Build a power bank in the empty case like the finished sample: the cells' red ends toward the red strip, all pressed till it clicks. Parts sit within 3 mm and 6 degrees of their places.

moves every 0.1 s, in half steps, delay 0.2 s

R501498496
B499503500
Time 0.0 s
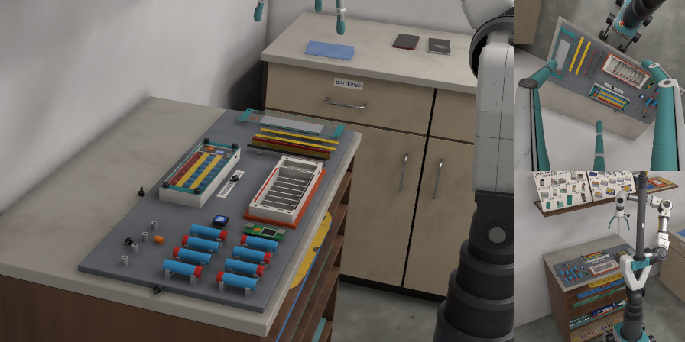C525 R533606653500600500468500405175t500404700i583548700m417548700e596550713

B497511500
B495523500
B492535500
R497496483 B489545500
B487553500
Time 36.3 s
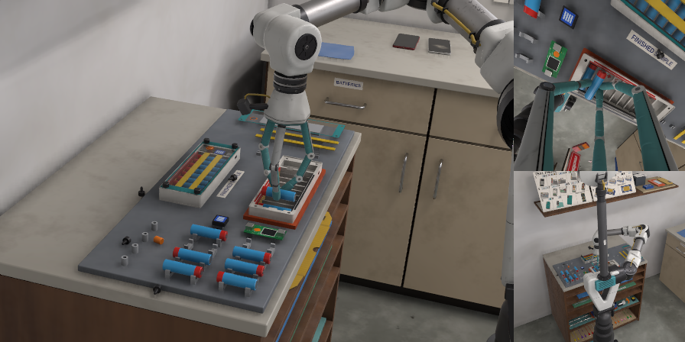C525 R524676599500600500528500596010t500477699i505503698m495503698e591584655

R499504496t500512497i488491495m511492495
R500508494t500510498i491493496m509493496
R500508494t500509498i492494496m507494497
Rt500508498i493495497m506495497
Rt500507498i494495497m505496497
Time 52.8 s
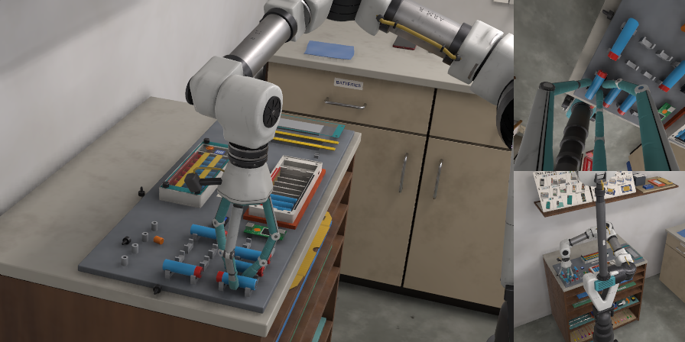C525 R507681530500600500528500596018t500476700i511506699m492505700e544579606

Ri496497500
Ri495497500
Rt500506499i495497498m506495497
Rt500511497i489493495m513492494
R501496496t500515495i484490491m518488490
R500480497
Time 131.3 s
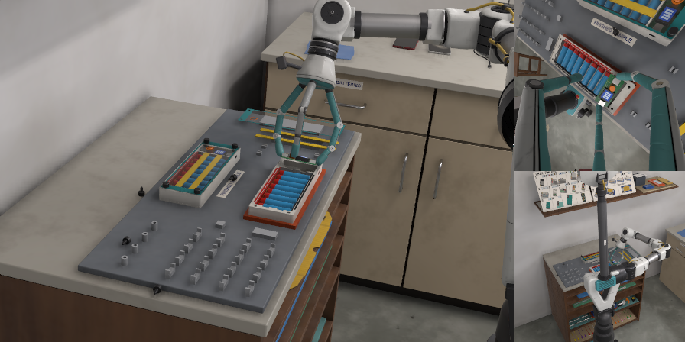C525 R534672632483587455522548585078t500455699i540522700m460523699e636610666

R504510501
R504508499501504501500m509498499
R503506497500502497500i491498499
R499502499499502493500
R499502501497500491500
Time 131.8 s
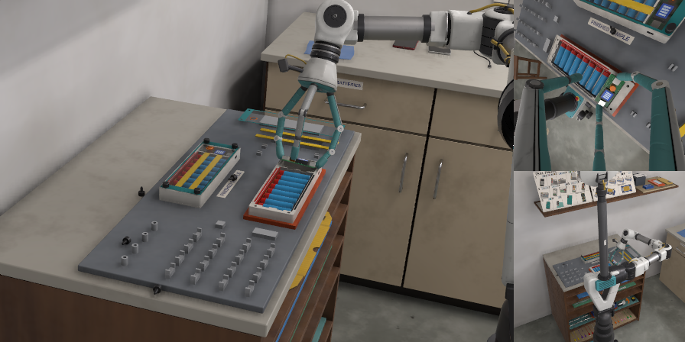C525 R534673632481587455524549584079t500455699i540523700m460523700e638611666

R499500501499500493500
R499500501499500496500m510499499
hold
Ri490498499
Rm510498498
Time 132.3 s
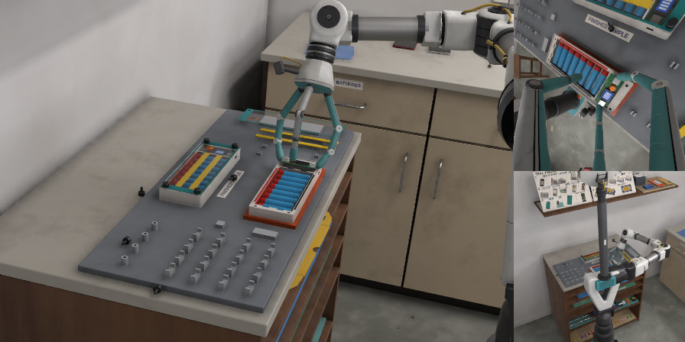C525 R534674633485587454527549583078t500455699i540523700m460523700e635611666

hold
hold
Rt500496500i494501499m507501499
Rt500493500i498503499m503503500
Rt500494500i499504499m502503500
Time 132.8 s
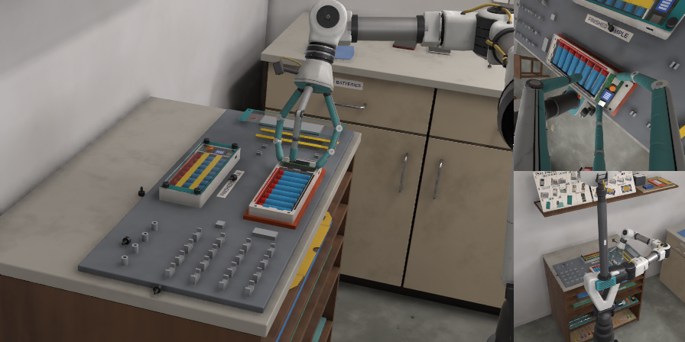C525 R534674633485587454527549583078t500455699i540522700m460523699e635611666

Ri500504500m502503500
Ri501503500m501503500
Rm500502500
R501498499i502503500m499502500
Ri503503500m498502500
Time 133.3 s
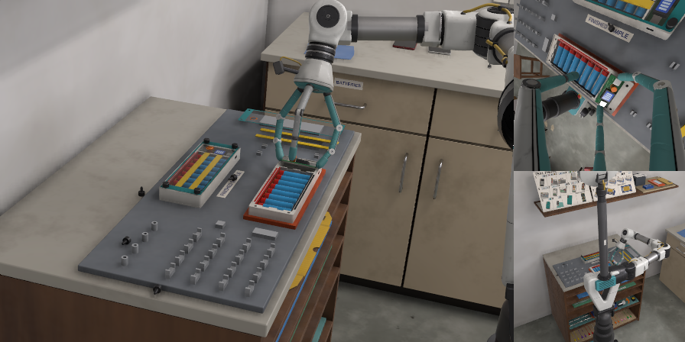C525 R534674633485587454527549583086t500448699i540525699m459525699e635611666

Ri504504500
Ri505504500m497503500
Ri506504501m496503501
Ri506504501m495503501
Ri507504501
Ri508504500m494503500
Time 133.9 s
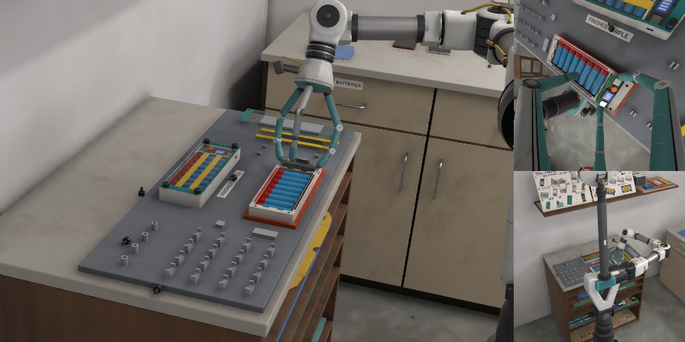C525 R534674633485587454527549583087t500448699i541526699m459526699e635611666

Ri509504500m493503500
Rm492503500
Ri510504501m492503500
Ri511504501m491503500
Ri512505500m490504500
Ri512505500
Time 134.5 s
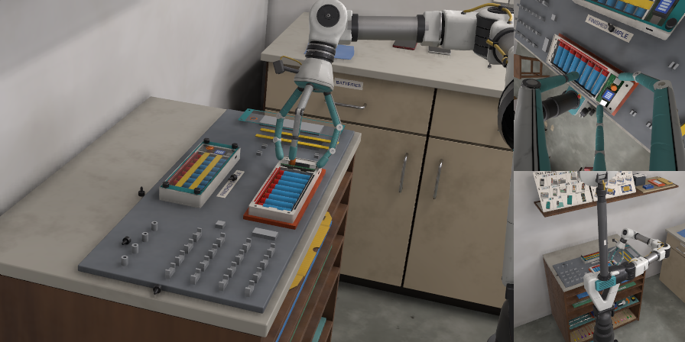C525 R534674633485587454527549583087t500448699i542525699m458526699e635611666

R501498496i512505500m490504500
R504490496501500499500i497498500m491505501
R504484496509500497500i493496500e493488501
R501484496523500492500i493497500m498501500
R501490496538500488500m505497500
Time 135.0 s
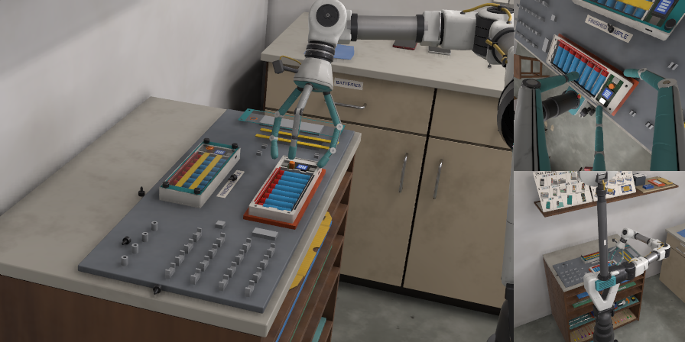C525 R534674633485588454527548583099t500448699i553530699m451527700e634611666

R501496496555500483500m506497500
R503498497563500481500m505498500
R500498497555500483500
R500498497541500488500
R501498499523500492500
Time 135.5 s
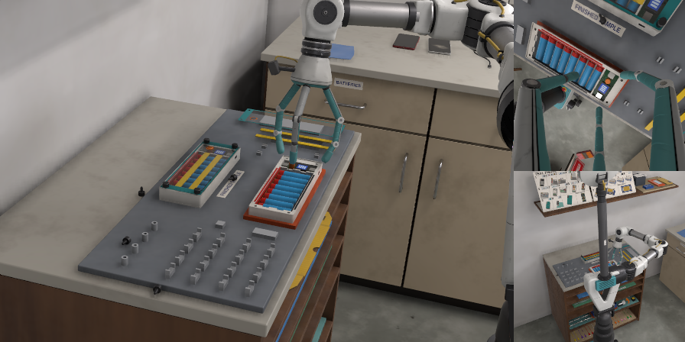C525 R535673635494598482530519593093t500448699i546527699m453527700e626606666

R503498500
hold
hold
hold
R506496506506498500500t500504500i497498500m503498500
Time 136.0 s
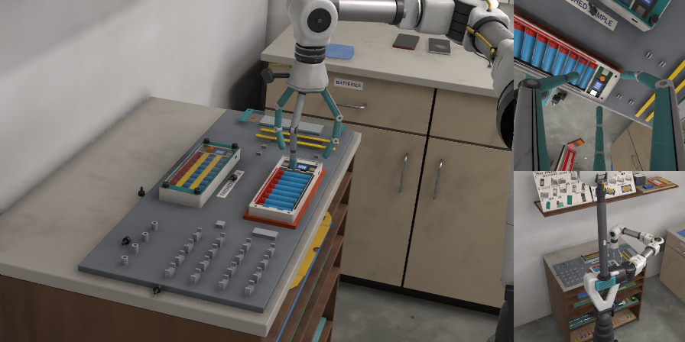C525 R535673636500600500531500595093t500448699i546527699m454526700e619604666

R510496519513498499500t500510500i492495500m508495500
R515496533520496495500t500512500i490494500m510494500
R518500539524496493500t500511500i490494500m510494500
R514506529520496495500t500504499i494497499m506497499
R510514516t500513497i483490496m517490496
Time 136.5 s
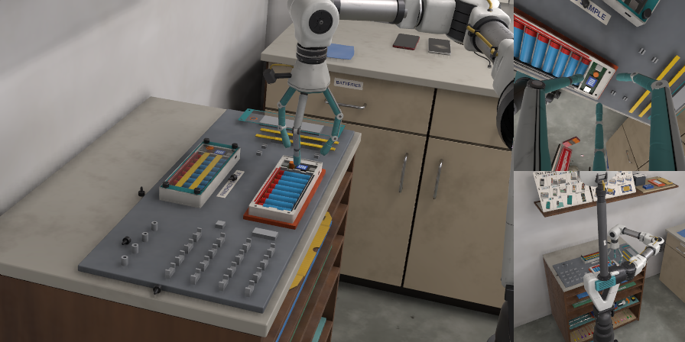C525 R537673641502600508529492595071t500460699i537521699m463521700e619604666

R504518504t500501500i499499500m501499500
R503522500501500499500t500509499i490494498m511494498
R501520499t500495502i506504502m493504502
R500518497t500495501
R500516500t500491502i507504502
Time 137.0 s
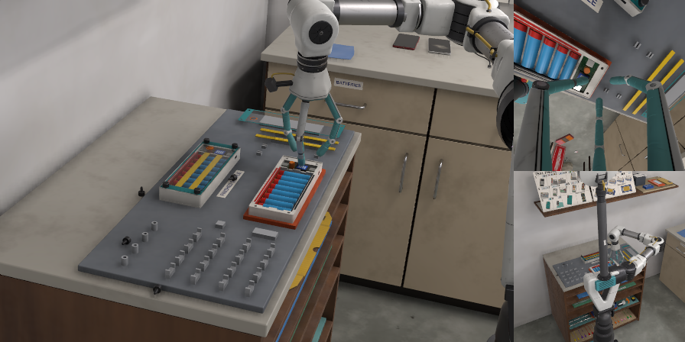C525 R539677645504599515528485595043t500471698i524514697m477513698e619604666

Rt500489502
Rt500487503
Rt500485504
Rt500484504
R501514499t500483504
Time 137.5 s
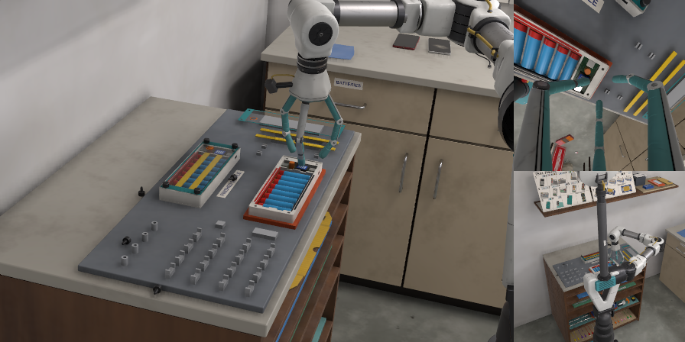C525 R539677645504599514528486595055t500471697i531518700m469518700e619605666

Rt500482504
Rt500480504
R500522497t500480504
R500530497t500479503
R500530497
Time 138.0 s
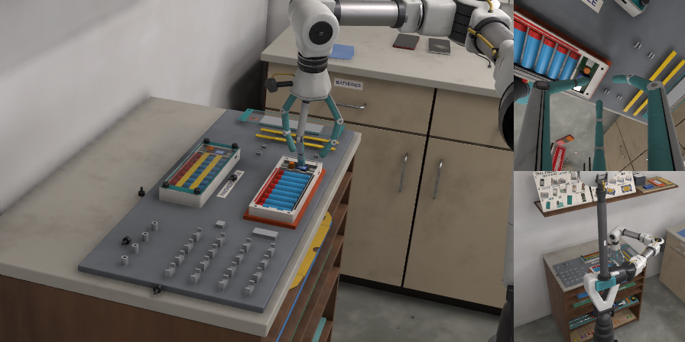C525 R539677645503599514528486595056t500470698i531518700m469518700e619605666

R500530497t500478503
Rt500476504
hold
Rt500475504
Rt500474504
hold
R501526499t500489504i497498500m503499500
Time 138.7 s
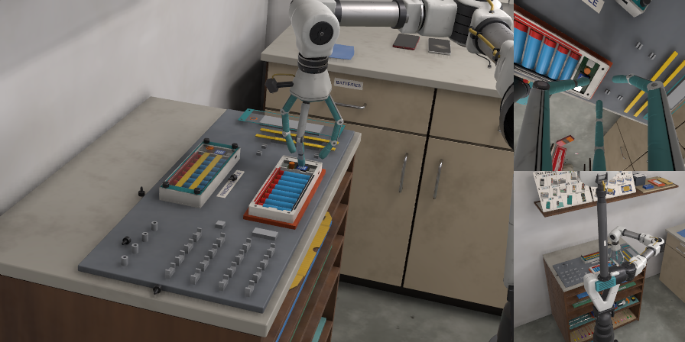C525 R539678645503599513528487595055t500471697i531518700m469518700e620605666

R501510499t500502503i493496500m508496500e496492499
R501490504t500507502i489494500m511494500e503490500
R498472530503500500500t500508502i489494500m511494500
R496462559499500501500t500504499i495497499m505497499
R493462596490500504500t500512496i487492495m513492495
R491478623484500504500t500513496i485491495m515491495
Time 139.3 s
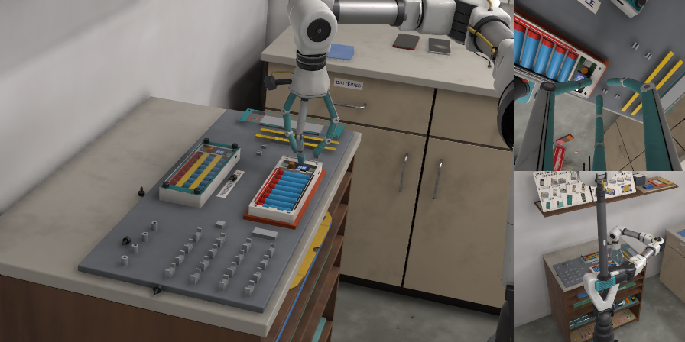C525 R538675647503599513527487595031t500478700i519511700m481511700e620604666

R488498631483500505500t500500501i500500501m500500501
R491512620486500505500t500493503i508505504m492505504
R493526582490500504500
R495534547
R498528516m499500500
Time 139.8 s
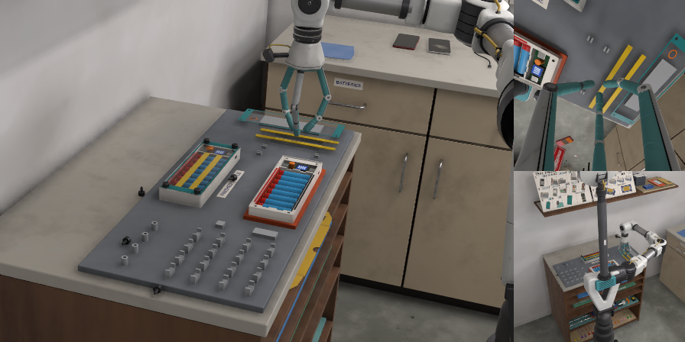C525 R536674673500600501528499596023t500482699i515509699m485509699e625605666

hold
hold
hold
hold
R499510499
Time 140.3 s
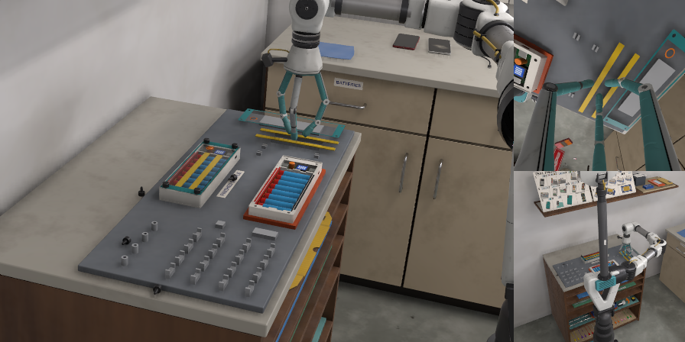C525 R535678676500600500528500596026t500481699i516510699m483510699e625606666

R500520500
R500520500
R501510499
hold
hold
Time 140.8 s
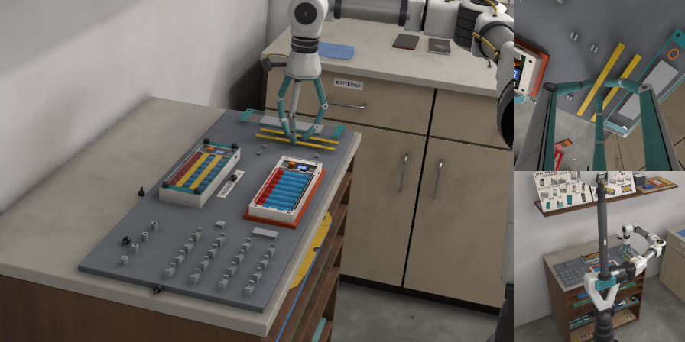C525 R535681677500600500528500596026t500481699i516510699m483510699e624607666

hold
Rt500502500i498499500m502499500
Rt500505500i496497500m504498500
Rm504498500
Rt500505500i496497500m504498500
Rt500505500i496498500m504498500
Rt500505500i496498500m504498500
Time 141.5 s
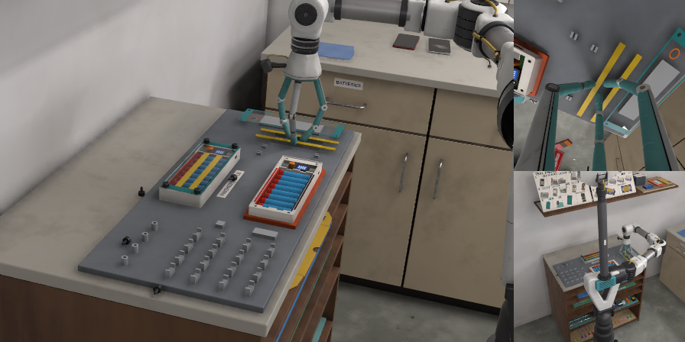C525 R535681677500600500528500596017t500485699i513507699m487508699e624607666

Rt500499500i495497500m504498500
Rt500499500i495497500m504497500
Ri495497500m504497500
Ri495496500m504497500
Ri495497499m505497500
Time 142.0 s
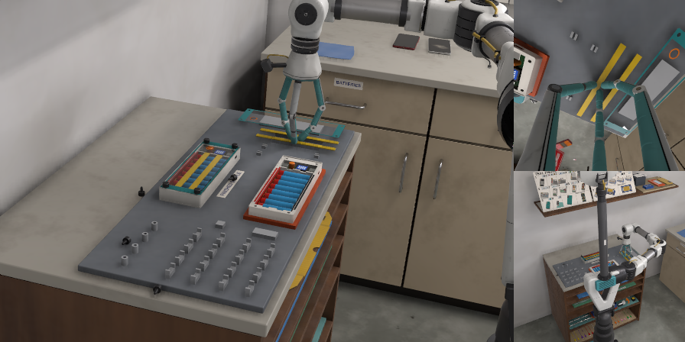C525 R535681677500600500528500596008t500487700i508505700m492505700e624607666

Rt500505498i494496497m505497497
R501496496t500507498i493496497m506497497
R501482496500502500500
R502464493500504500500e497486500
R498450474500516500500
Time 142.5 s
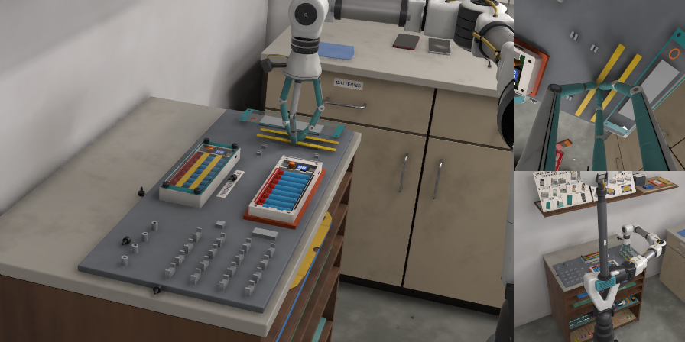C525 R535681677500600500528500596003t500489699i505503700m495503699e624607666

R494446450500532500500
R489460414500556500500
R484476385500576500500
R481490365499590499500
R481496357499596499500
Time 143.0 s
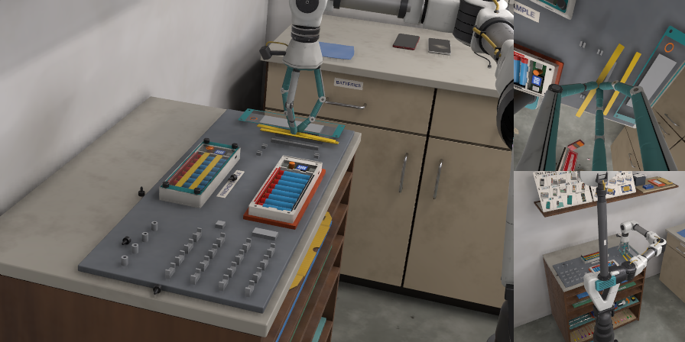C525 R534673670500600500544500590003t500489699i505503700m495503699e624604666

R483498355499598499500
R483498355500598500500e448490492
R481496357500600500500e439488489
R481496357500598500500e434486486
R484500368499590499500e435490485
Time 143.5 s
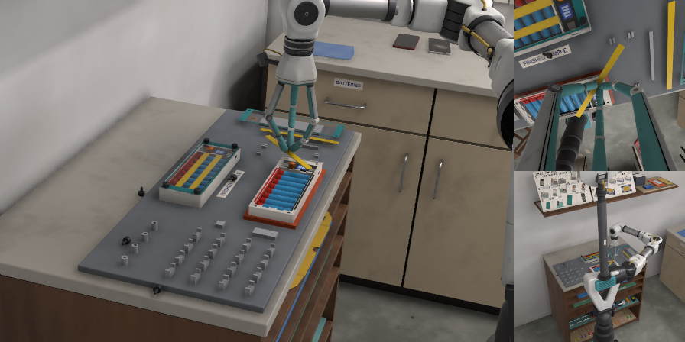C525 R530672639500600500592500540003t500489699i505503700m495503699e614603665

R486504388497578500500
R491514422497554500500
R497524453500532500500
R499520482500514500500
R502510493
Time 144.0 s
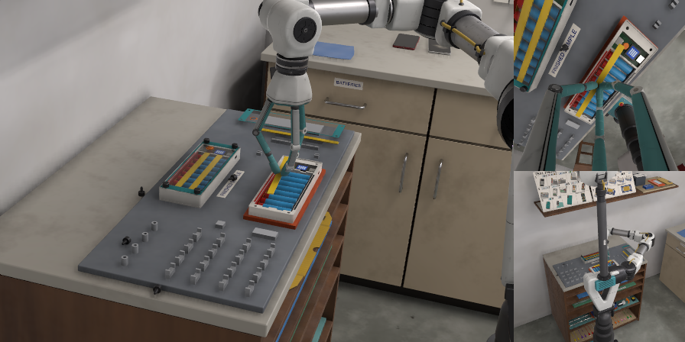C525 R526673613500600500597500478003t500489699i505503700m495503699e600600661

hold
hold
hold
R501504499
R503510500500498503500
R503510500
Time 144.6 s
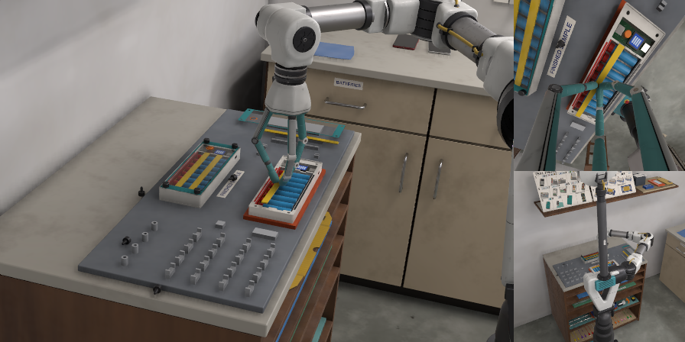C525 R525676611500600500596499472003t500489699i505503700m495503699e598601661

hold
hold
hold
Rt500504499i494496497m505496498
Rt500500499i499499498m500499498
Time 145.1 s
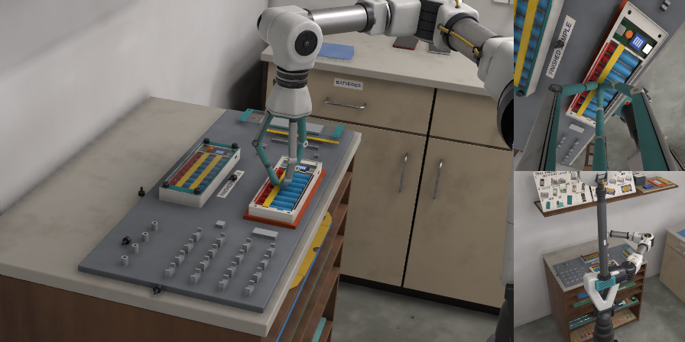C525 R526678611499600500596501473003t500490699i505504700m495504700e599602661

Rt500495500i507503499m493503499
Rt500492501i510505500m489505500
Rt500493501i509505501
hold
Ri502501500
hold
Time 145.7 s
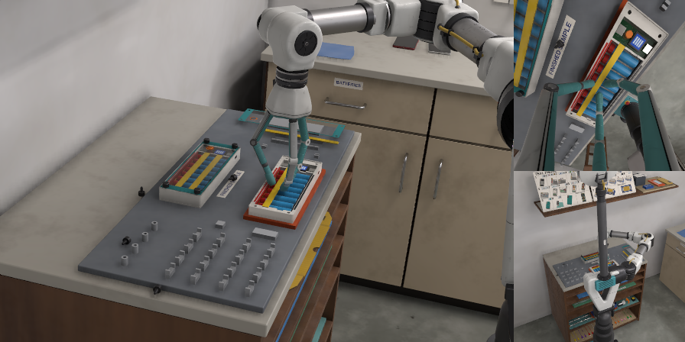C525 R526678611499600500596501473022t500482700i515509700m485509699e599602661

R500496497501500501500
R497490497503500509500
R494486497507500519500
R492486497511500531500
R492490497511500534500
R493494496508500526500
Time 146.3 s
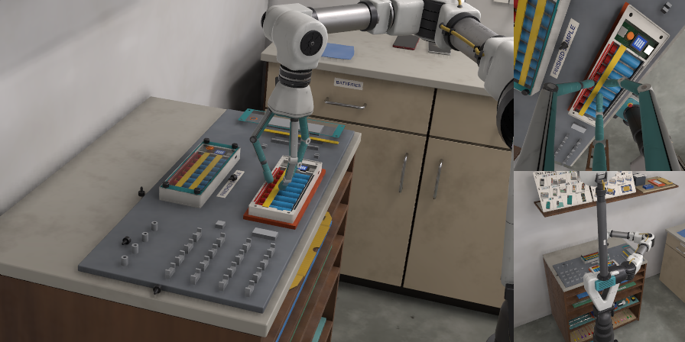C525 R524676611493600502596508473024t500481700i516509700m484509699e600602662

hold
hold
hold
hold
hold
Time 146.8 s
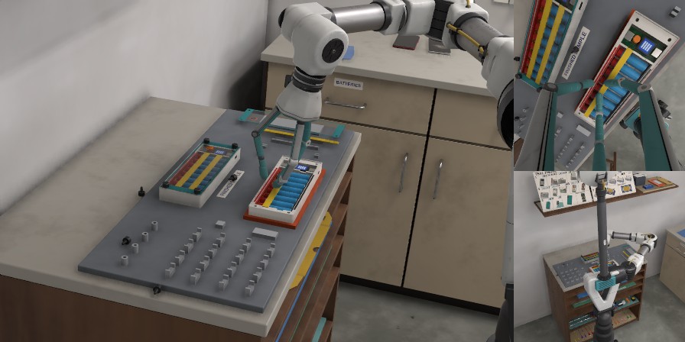C525 R522676611479598507594522473024t500481700i516509700m484509699e605602663

hold
R501500499499502501500
R501506499
R501512499
R503514497
R501516499
R500520497
R499524499m499502501
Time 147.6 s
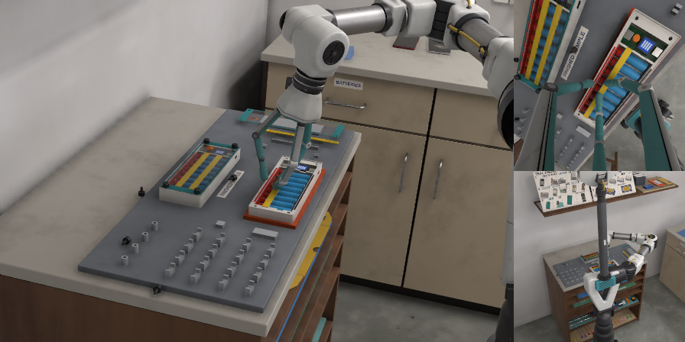C525 R522677611478597506593522472023t500481700i516508699m485508699e606603663

R499524499
Ri499503502m499504502
Ri499504503m498504503
Ri499505503m498505503
Rm498506503
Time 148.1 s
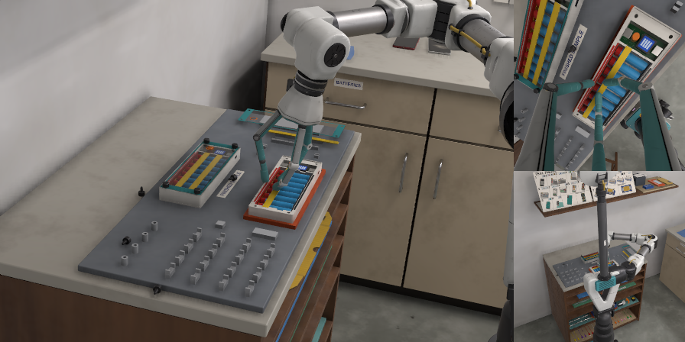C525 R523677611478597506593523472023t500481700i517507698m485507698e606603663

Ri499506504
Rm497506504
R497518500t500499500i500507504m496507504
R499504501m496508504
R500488508500504500500i500507503m496508503e514492503
R505474531500520497500i501507503e521488505
R514464561499540496500e534490506
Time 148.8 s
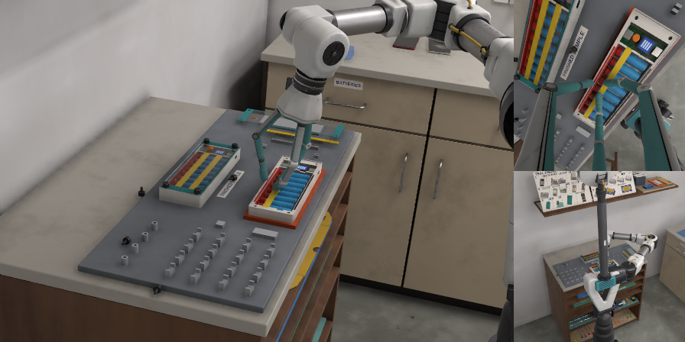C525 R522677612479597506593522472024t500481700i515509700m484509700e606603663

R521468597496564493500i501498499m500499499e548494509
R525480623494580491500i501495498m502496498
R527492641492590489500i500496498m502495498
R529498645490594490500i500498499
R528498648489594491500i500499499
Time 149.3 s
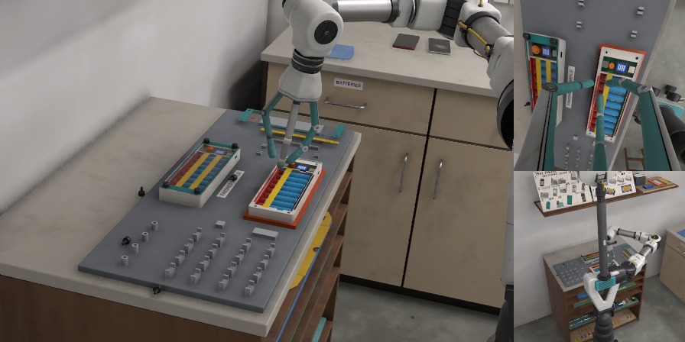C525 R526672630487599510576517437028t500480700i517511701m482512700e613601665

R528498648490594493500
R528496648490592496500
R530500646489592497500e527504502
R527506635490584498500
R526514616492574500500
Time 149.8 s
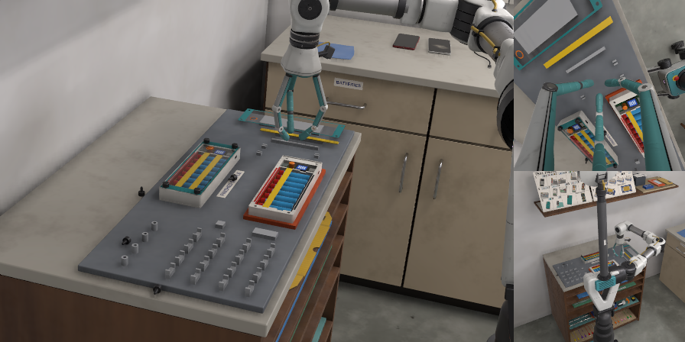C525 R533672663499600505516505401026t500480700i517509699m483510700e622604666

R518528580496550501500
R511534543499528501500
R504526513
R501512501501504501500
hold
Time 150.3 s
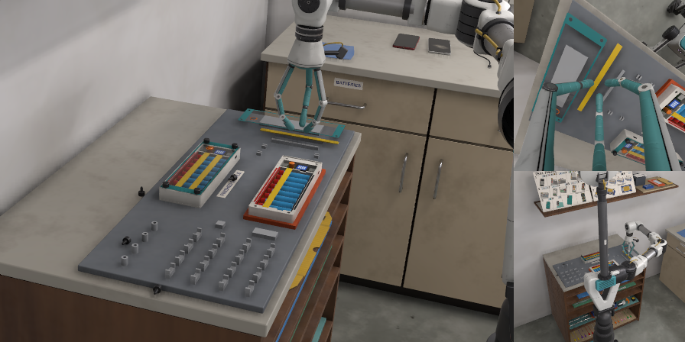C525 R538677683500600499473499404026t500480700i517509699m483510700e626605666

hold
hold
R499508496
R497518494501498499500
hold
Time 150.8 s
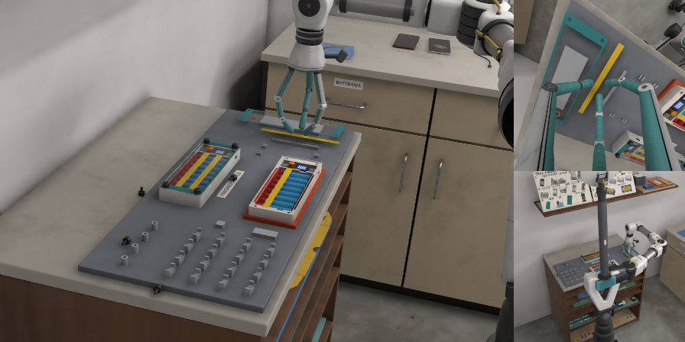C525 R538679684500600500472500404026t500480700i517509699m483510700e626606666

R499508496
R501498496500500500500
R503498497
hold
Rt500503500i498499500m503498500
Rt500505500i496498500m505497500
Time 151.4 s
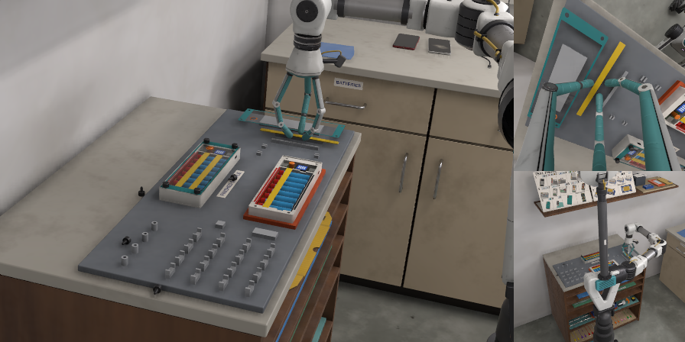C525 R537681683500600500472500404026t500480700i517509699m483510700e625606666

Rt500505500i496498500
Rt500505500i496498500m505497500
Rt500505500i496498500m505497500
Rt500505500i496498500m505497500
Rt500500499i496497500m505497500
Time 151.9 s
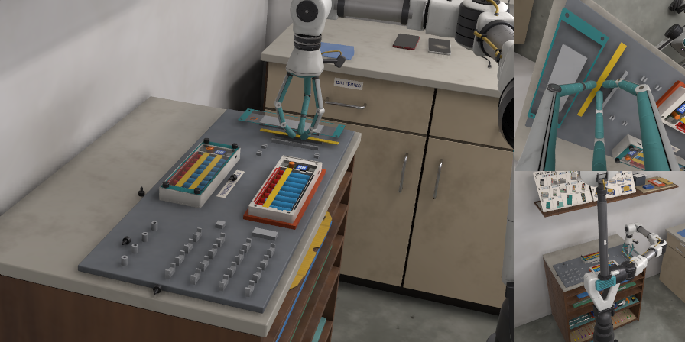C525 R537681683500600500472500404013t500487700i512507699m489506700e625607666

Rt500499499i496497500m506496499
Rt500499500i496497500m506496499
Rt500499501i496497500
Rt500501500i497499499m503498499
Rt500505498i494497497m507496497
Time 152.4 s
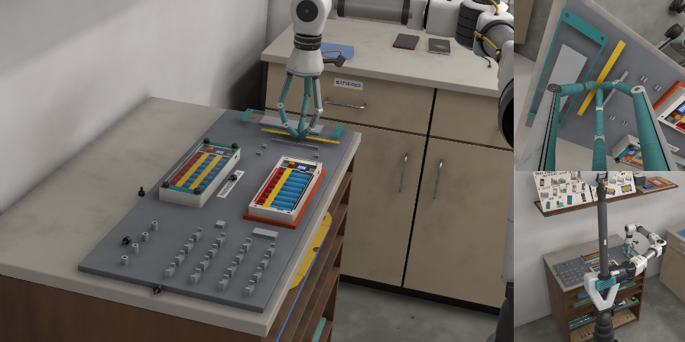C525 R537681683500600500472500404004t500488699i506504700m495503700e625606666

R501496499
R501478496t500504499i494497498
R500458492500496500500
R499446467500482500500
R498448438500464500500
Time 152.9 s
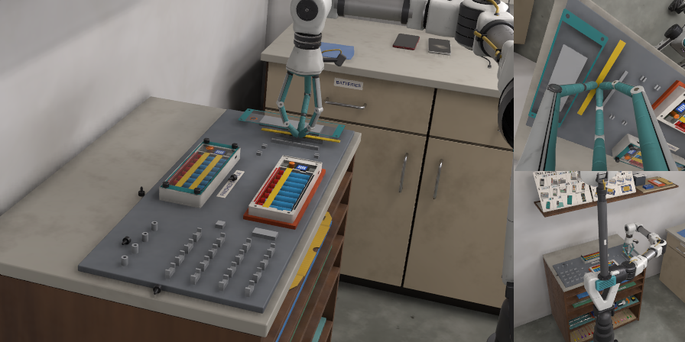C525 R537680683500600500472500404003t500489699i505503700m495503700e625606666

R495464397500440500500
R492480368500422500500e494492500
R493492349500412500500e489494500
R493496343500408500500e476490498
R493496343499406499500
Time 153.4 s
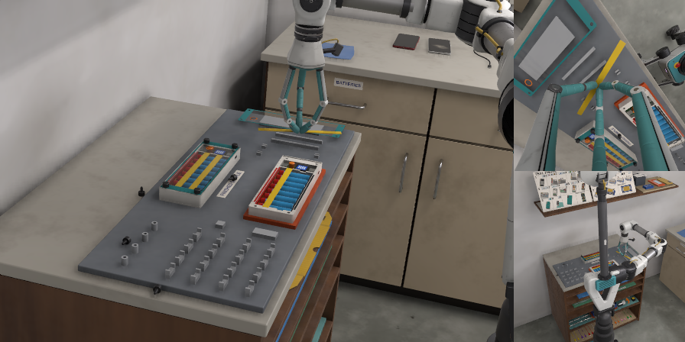C525 R536672665500600501510501401003t500489699i505503700m495503700e625604666

R493496343499406499500
R493498343497406500500
R493500343497408500500
R493500354497414500500
R495504371499424499500e434494486
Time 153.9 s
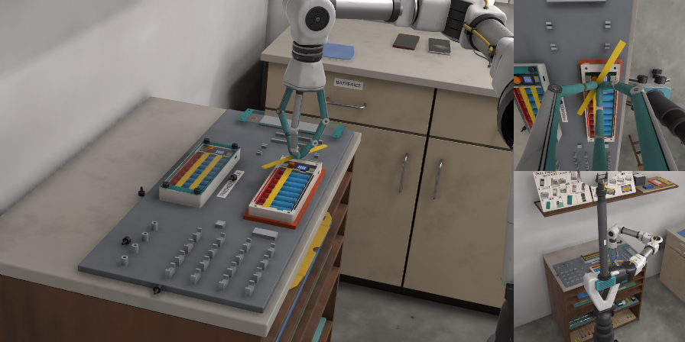C525 R534672631500600501573501432003t500489699i505503700m495503700e616602665

R497514408500446500500e454496489
R500522445499468501500
R500520475499486501500
hold
hold
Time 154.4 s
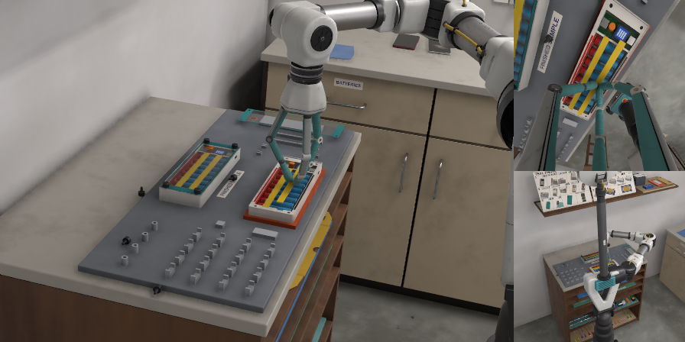C525 R532675609500600500596500471003t500489699i505503700m495503700e603601662

hold
R501504496499502499500
R501510496
R501510496500502500500
hold
hold
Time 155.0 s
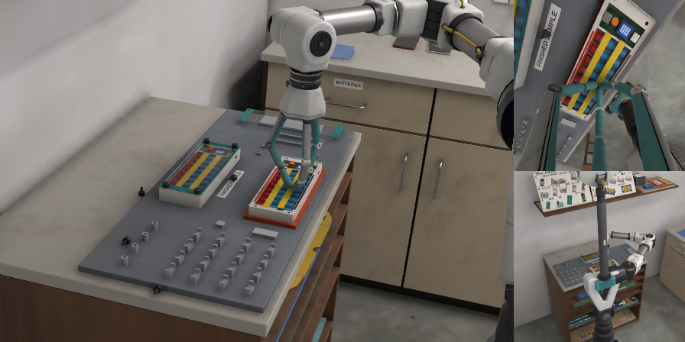C525 R532677608500600499596499472003t500489699i505503700m495503700e602602662

hold
Rt500503500i496497498m505496498
Rt500499500i502501499m499500499
Rt500494500i508504499m491504499
Rt500493500i510506500m489506499
Rm491505500
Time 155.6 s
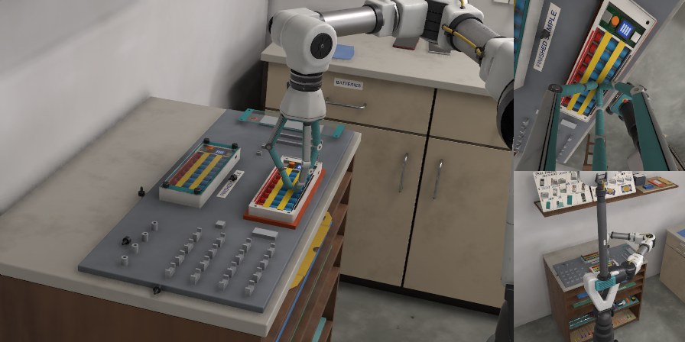C525 R532677608500600500596500472003t500489699i506504699m495503700e602603662

hold
R500494497501500504500
R496488499504500513500
R493486501507500524500
R491488503511500534500
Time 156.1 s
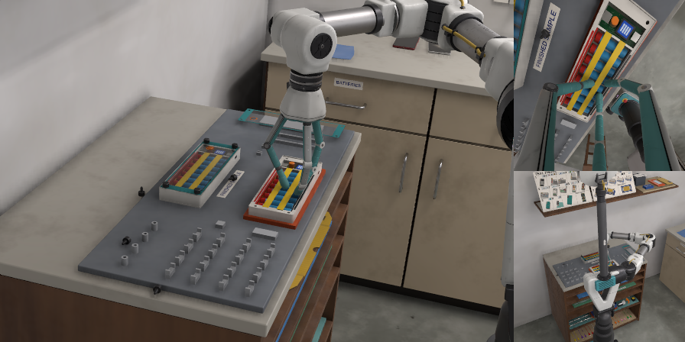C525 R532677608499600500596500472024t500482699i515509699m484509699e602603662

R491492503509500533500
R494496500507500521500
hold
hold
hold
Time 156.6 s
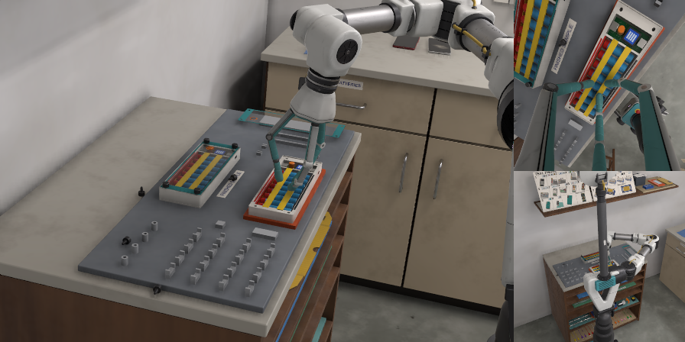C525 R529676609480598506594521472024t500482699i515509699m484509699e609603664

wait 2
R501498499501498501500
hold
R503504497
R503510497
R501514499
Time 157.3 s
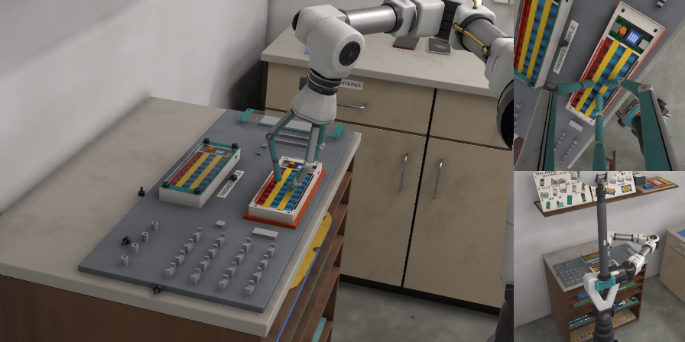C525 R529676609478597506594523473024t500482699i515509699m484509699e610603664

R501514499
R500520497
R499524499i501501501m500501501
Rm500502502
Ri500503502
